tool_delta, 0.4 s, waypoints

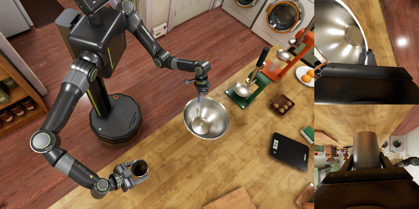R -20 944 171, 76 47 45, -54 7 84, 74. L 306 953 571, 14 93 -35, -11 37 92, 8. Camera 1984, 5 87 48, 100 -6 0

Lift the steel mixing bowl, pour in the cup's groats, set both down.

R418452533527501486491 L535463501504510524492
